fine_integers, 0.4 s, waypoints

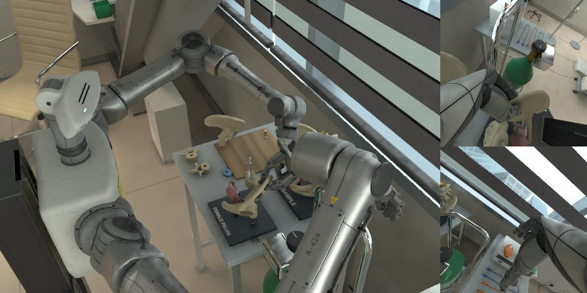R 530 -418 464, 0 0 -100, 100 0 0, 104, tips 9 -10 133, 25 112 135, 7 113 135, -11 113 131. L 532 -27 207, -78 1 -62, -41 74 53, 3, tips 17 -39 134, 26 -58 135, 7 -57 134, -11 -47 60. Base. Camera 120 -849 1117, 25 73 -64, 93 -37 -7
53033,-41807,46414,-22195,-22195,3,10370,876,-995,13308,2490,11223,13492,653,11267,13535,-1139,11307,13135,53191,-2692,20664,8152,-21250,-4063,286,1663,-3866,13371,2550,-5807,13535,687,-5738,13443,-1063,-4680,6040,0,0,0

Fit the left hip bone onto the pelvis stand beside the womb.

53050,-41789,46410,-22194,-22196,3,10370,877,-993,13308,2491,11221,13493,655,11266,13535,-1140,11305,13136,53187,-2617,20034,8149,-21233,-4071,0,1663,-5966,12571,2327,-4600,13056,599,-4870,13007,-1062,-4687,6042,0,17,0
